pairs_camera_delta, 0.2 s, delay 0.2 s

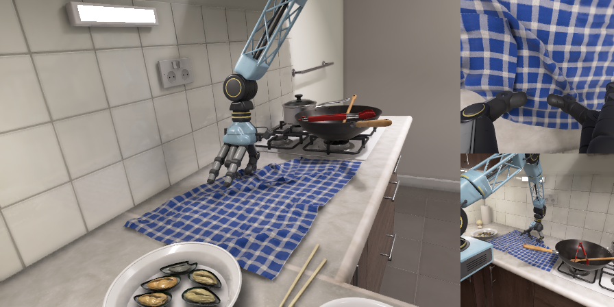R 41 71 938, 4 98 19, -59 18 -79, 34, tips 0 -30 158, 30 125 157, 0 27 160, -30 125 157. Camera 390, -12 -94 -31

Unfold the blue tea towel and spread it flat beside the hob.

position x=+1 y=-17 z=-6 rotation rx=-0.1 ry=-0.5 rz=-0.1 grip=-10 thumb thumb_x=+0 thumb_y=+7 thumb_z=+0 index index_x=+0 index_y=+0 index_z=+0 middle middle_x=+0 middle_y=-5 middle_z=+0 ring ring_x=+0 ring_y=+0 ring_z=+0
